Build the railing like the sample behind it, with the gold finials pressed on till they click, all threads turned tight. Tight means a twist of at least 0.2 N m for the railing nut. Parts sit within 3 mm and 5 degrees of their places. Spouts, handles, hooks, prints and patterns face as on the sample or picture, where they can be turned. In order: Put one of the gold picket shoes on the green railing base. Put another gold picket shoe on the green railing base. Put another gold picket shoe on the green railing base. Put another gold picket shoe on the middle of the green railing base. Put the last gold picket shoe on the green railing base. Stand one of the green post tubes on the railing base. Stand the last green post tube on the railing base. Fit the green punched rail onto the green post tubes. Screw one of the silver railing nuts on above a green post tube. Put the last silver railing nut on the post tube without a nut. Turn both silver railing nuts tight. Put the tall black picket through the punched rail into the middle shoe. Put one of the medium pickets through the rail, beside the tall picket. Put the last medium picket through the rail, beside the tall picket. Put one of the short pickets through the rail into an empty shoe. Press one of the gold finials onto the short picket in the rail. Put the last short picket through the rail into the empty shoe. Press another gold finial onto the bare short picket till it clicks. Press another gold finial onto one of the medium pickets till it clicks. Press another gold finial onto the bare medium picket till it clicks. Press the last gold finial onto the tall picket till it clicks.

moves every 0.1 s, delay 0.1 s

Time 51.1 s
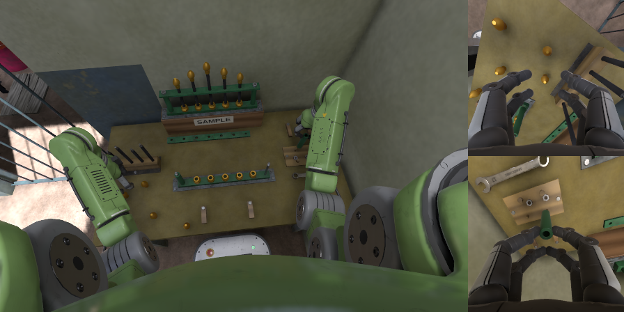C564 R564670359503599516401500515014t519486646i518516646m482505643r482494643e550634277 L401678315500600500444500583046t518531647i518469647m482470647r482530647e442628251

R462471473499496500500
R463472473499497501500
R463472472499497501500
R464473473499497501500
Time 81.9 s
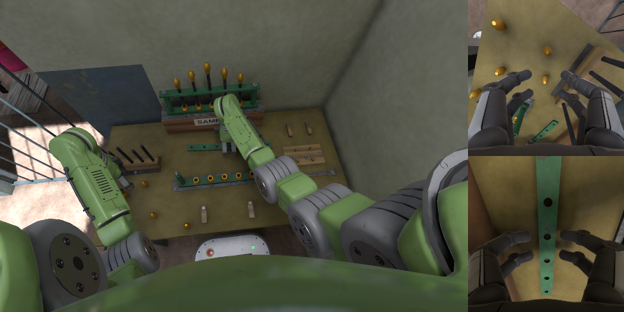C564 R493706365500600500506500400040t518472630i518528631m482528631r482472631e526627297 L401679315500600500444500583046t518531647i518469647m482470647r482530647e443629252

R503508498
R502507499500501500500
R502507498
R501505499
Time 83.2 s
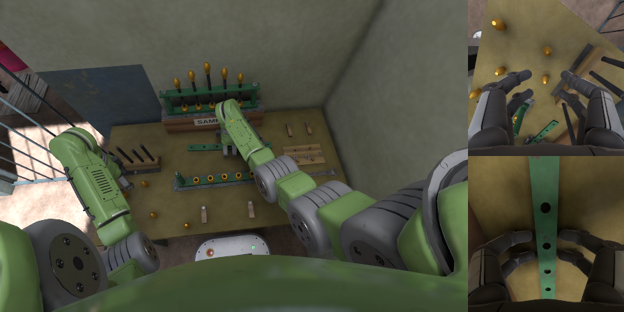C564 R494711365500600500503500400034t518475630i518525630m482525630r482476630e526627298 L401679316500600500444500583046t518531647i518469647m482470647r482530647e442629252

Rt500508501i500497501m500497501r500504501
R502502498t500497499i500495498m500495498r500504498
R502502498t500503496i500487493m500487493r500512493
R501500498t500508493i500479488m500480488r500519488
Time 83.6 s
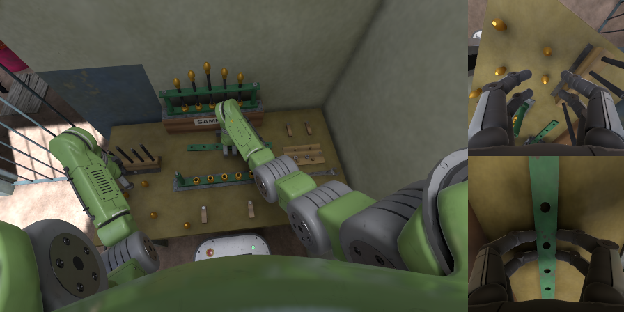C564 R494711365500600500503500400026t518479630i518521630m482521630r482480630e526628298 L401679316500600500444500583046t518531647i518469647m482470647r482530647e443629252

R501498499t500510494m500480489r500520488
R501491499m500481490
R501483499
R499472496500499500500
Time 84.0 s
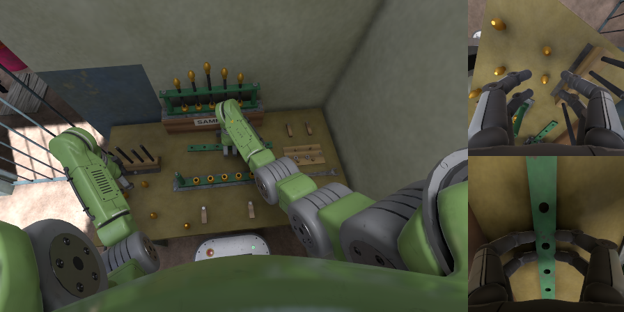C564 R494710364500600500503500400024t518479630i518519630m482520629r482480630e526628296 L401679315500600500444500583046t518531647i518469647m482470647r482530647e443628251

R499463490500498500500
R497459482
R494458473500498500500
R493458466500497500500
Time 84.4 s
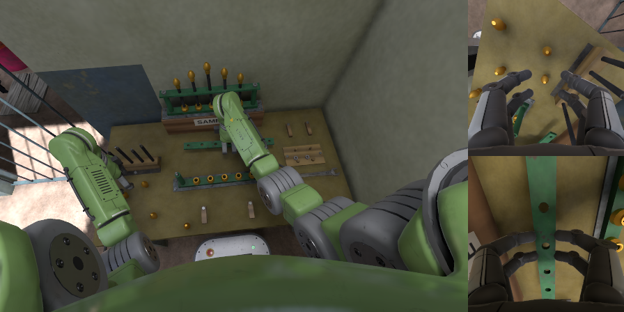C564 R493695359500600500505500400024t518479630i518519630m482520630r482480630e528629291 L401679315500600500444500583046t518531647i518469647m482470647r482530647e443628251

R493458464
R493460465499498500500
R493462468499498500500
R494468472499498500500
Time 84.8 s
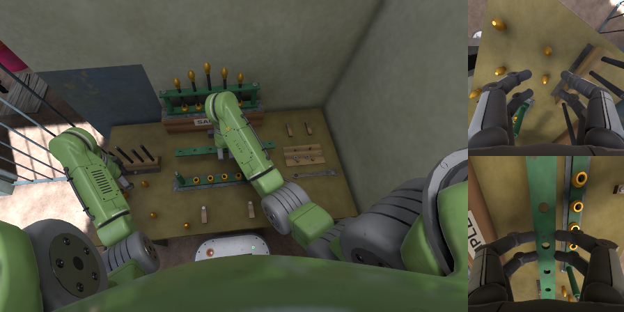C564 R490678344500600501508501400024t518479630i518519630m482520630r482480630e530630280 L401679315500600500444500583046t518531647i518469647m482470647r482530647e443628252

R495475477
R497488483499499500500
R498503490
R500509496
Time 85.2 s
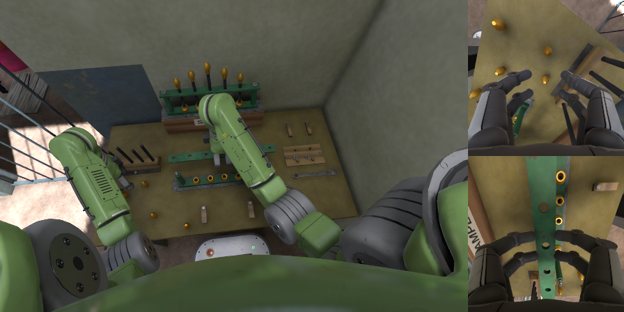C564 R488671336500600501510501401024t518479630i518519630m482520630r482480630e531628275 L401679315500600500444500583046t518531647i518469647m482470647r482530647e443629252

R501505499
R501501499
hold
hold
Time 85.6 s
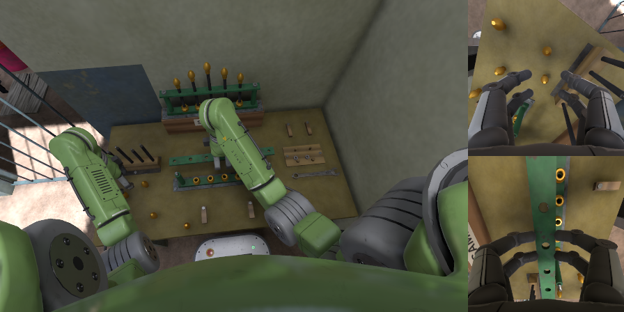C564 R488674335500600500510500401024t518479630i518519630m482520630r482480630e532630274 L401679315500600500444500583046t518531647i518469647m482470647r482530647e443628251

hold
hold
R501499492
R502501484500501499500
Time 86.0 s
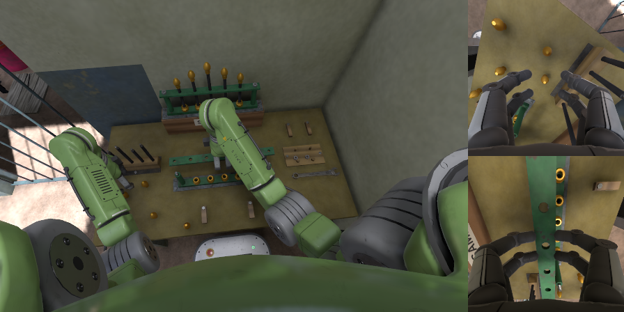C564 R488674335500600500510500401024t518479630i518519630m482520630r482480630e532630274 L401679315500600500444500583046t518531647i518469647m482470647r482530647e443628252

R503502480
R502503481
R502504487
R501505493500501500500
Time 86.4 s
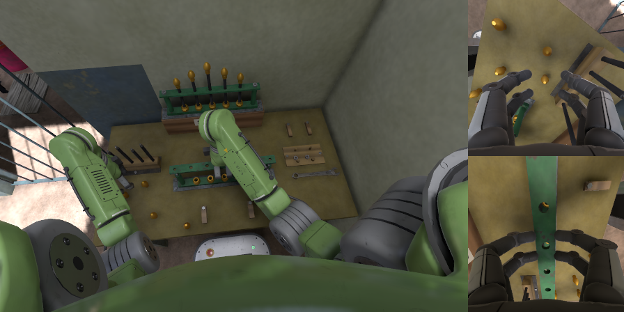C564 R489676327501600500509500400024t518479630i518519630m482520630r482480630e535631269 L401679315500600500444500583046t518531647i518469647m482470647r482530647e443629252

R500504497
R500504499500500500500
R501504500
R501503499
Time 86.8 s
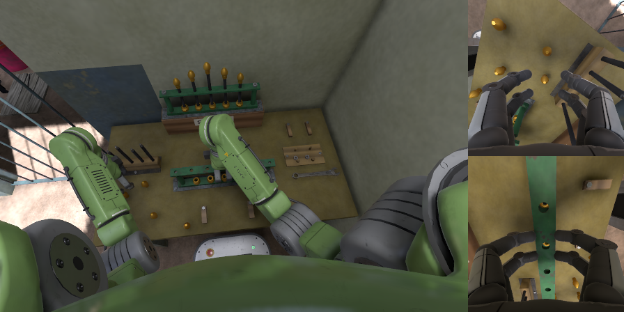C564 R489679326501600500509500400024t518479630i518519630m482520630r482480630e535633267 L401679315500600500444500583046t518531647i518469647m482470647r482530647e443628252

R501501499
R501499499
hold
hold
R501501499
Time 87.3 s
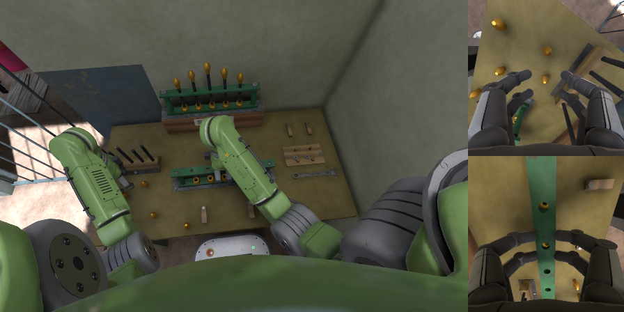C564 R489680326501600500509500400024t518479630i518519630m482520630r482480630e536633267 L401679315500600500444500583046t518531647i518469647m482470647r482530647e443629252

R501504499
R500504499
R500503499
hold
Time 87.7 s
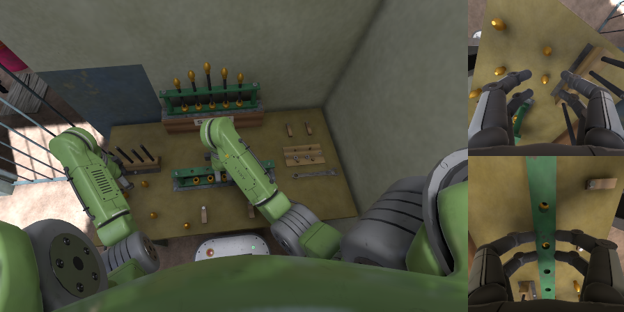C564 R489682326501600500509500400024t518479630i518519630m482520630r482480630e536634267 L401679315500600500444500583046t518531647i518469647m482470647r482530647e443629252

R501498499
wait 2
Lt500502501i500498501m500497501r500503501
Lt500512503i500488503m500487503r500513503
Lt500525503i500473503m500472503r500528503
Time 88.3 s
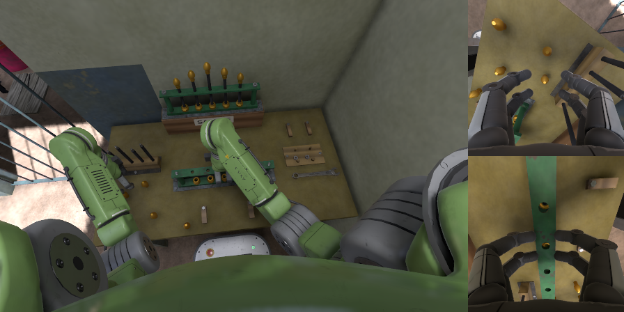C564 R489683326501600500509500400024t518479630i518519630m482520630r482480630e536634267 L401679315500600500444500583049t518532647i518468647m482468647r482532647e443629252

Lt500537499i500464499m500464499r500536499
Lt500527498i500470497m500470497r500530497
Lt500516497
Lt500508498i500493498r500507498
